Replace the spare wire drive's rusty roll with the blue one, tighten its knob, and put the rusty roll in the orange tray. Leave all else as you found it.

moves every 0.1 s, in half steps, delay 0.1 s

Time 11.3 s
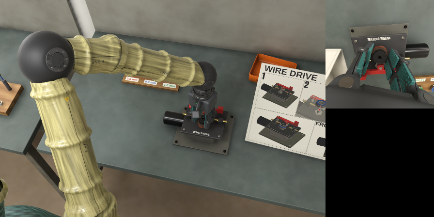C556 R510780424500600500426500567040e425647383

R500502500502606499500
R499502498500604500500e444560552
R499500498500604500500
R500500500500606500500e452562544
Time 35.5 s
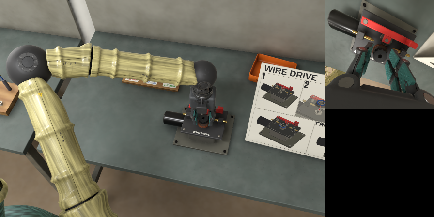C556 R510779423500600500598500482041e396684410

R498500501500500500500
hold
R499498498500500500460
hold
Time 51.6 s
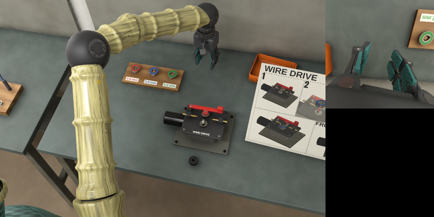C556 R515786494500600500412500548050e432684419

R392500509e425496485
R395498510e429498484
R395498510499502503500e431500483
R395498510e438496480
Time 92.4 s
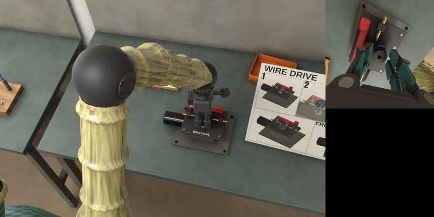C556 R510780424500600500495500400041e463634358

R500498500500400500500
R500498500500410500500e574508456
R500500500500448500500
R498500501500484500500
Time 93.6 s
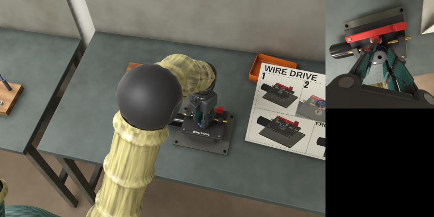C556 R510780424500600500569500428027e482636346

R499498498500528500500
R499500498500568500500e442492533
R499500498500594500500
R497500499500602500500e413496550
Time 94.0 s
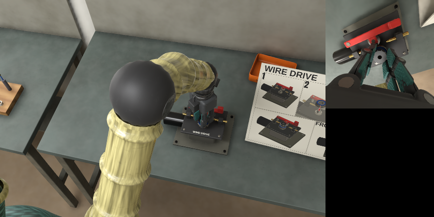C556 R510780424500600500550500413027e477635349

R499500498500602500500
R499500498499602498500e409506556
R499500498499602498500
R499500498499602498500e406516560
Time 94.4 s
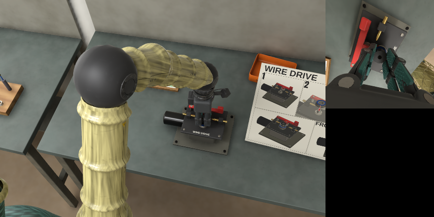C556 R510780424499600501476500403026e460635360

R498500496497602499500
R498500496497602499500
R498500496497602499500e408536564
R498500496497602499500
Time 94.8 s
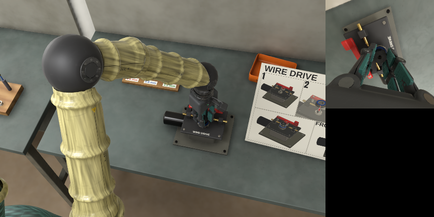C556 R510780424499600501415500448026e442639371

R497500497496602500500
R498500496496602500500e420552565
R498500496497602499500
R497502497497602499500e428560559
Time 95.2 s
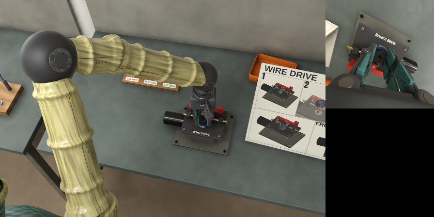C556 R510780424499600501402499522027e425648384

R498502496497602499500
R497502497497602499500e439564554
R498502496497602499500
R498502496497602499500e450566549
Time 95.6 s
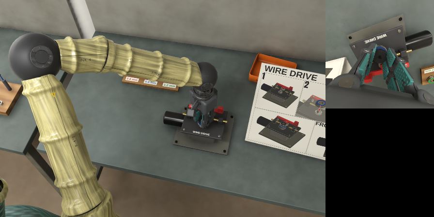C556 R510780424499600501445499584026e412660395

R498502496497602499500
R497502497497602499500e459564540
R497502497497602499500e463564539
R496502495498602501500e468562536
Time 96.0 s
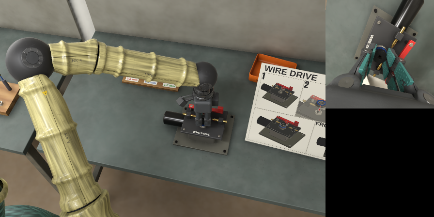C556 R510780424500600501519499598026e403672404

R498502495498602501500
R498502495498602501500e476558530
R498502495498604501500
R496502495497602499500e481554526
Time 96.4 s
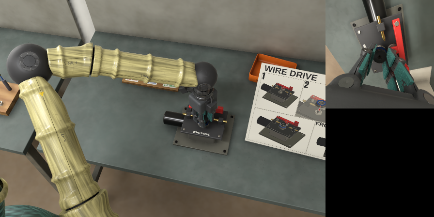C556 R510780424500600501582499557026e397684411

R496502495497576499500
R496502495498534501500
R498502495498508501500
hold
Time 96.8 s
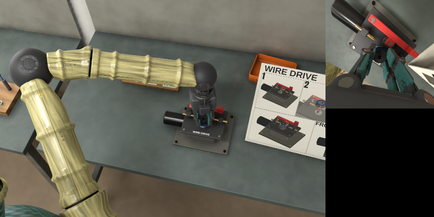C556 R510780424500600501600500507026e394691414

R499498498500500500500
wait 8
R499498498500500500514
hold
hold
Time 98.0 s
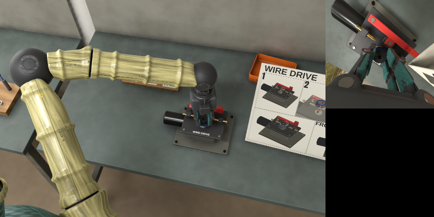C556 R510780424500600501600500507028e394691414

hold
R500502500498488501500
R497502499498450501500e507480490
R497502497500414500500
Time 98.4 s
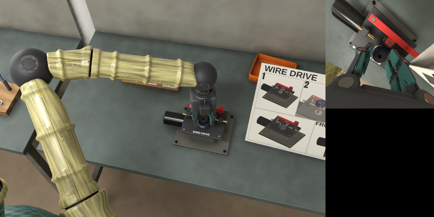C556 R510780424500600501599500511041e395691414

R498500496500400500500e515452476
R499498498500398500500
R494498505501398502500e521450473
R494502505498398501500e523452474
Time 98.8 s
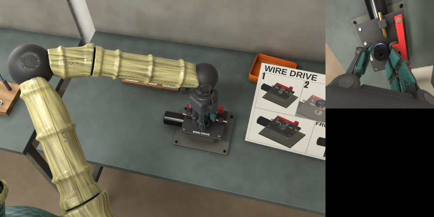C556 R510780423500600501569500572041e398681409

R500500500500398500500e530446469
R503498497501398502500
R501498497500400500500e538444463
R498498501500400500500
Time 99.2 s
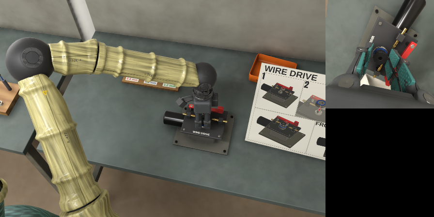C556 R510781423500600500498500600041e405669402

R496498502500400500500e543446459
R498500501500398500500
R500500500500398500500e554448454
R500498500500400500500
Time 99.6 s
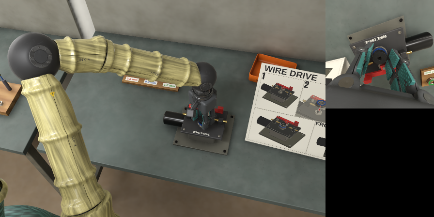C556 R509780424500600500429500571041e414656393

R500498500500400500500e563450450
R500498500500400500500
R500498500500400500500e570456446
R499498498500400500500
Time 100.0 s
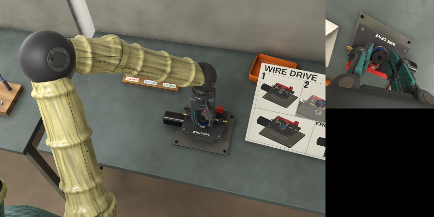C556 R510780424500600500400500501041e428645382

R497498499500400500500e576466446
R500498500500400500500
R500500500500400500500e580478449
R500500500500400500500
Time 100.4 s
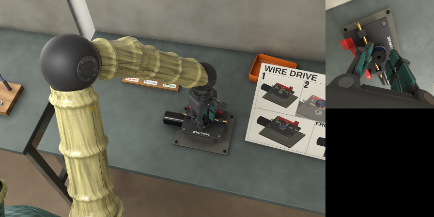C556 R510780424500600500428500431041e445638369

R498500501500400500500
R498498501500400500500e581492450
R500498500500400500500
R500498500500400500500
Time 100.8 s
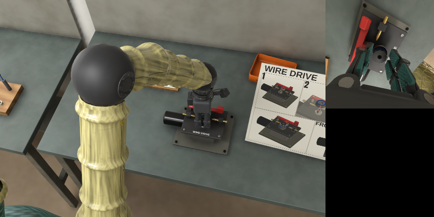C556 R510781424500600500497500400041e463634358

R499500498500400500500e582506452
R500500500500414500500
R498500501500452500500
R498500501500486500500
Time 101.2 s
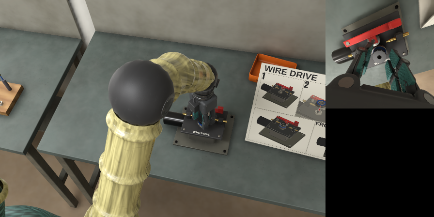C556 R510781424500600500564500423041e480635348

hold
hold
R499498498500500500460
hold
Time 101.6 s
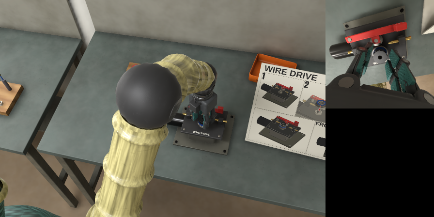C556 R510781424500600500569500428041e482636347

hold
hold
R500500500500514500500
R499500498500554500500e451494529
